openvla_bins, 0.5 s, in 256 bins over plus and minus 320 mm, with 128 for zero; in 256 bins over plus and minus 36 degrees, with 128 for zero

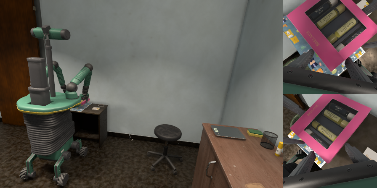R -781 113 2230, -34 76 56, 72 -17 67, 89. L -915 122 2253, 30 82 48, 51 29 -81, 94. Base. Camera 1453, 6 -95 -30

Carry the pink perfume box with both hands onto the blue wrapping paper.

126 128 128 128 129 128 200 127 128 128 128 128 127 214 132 142 128
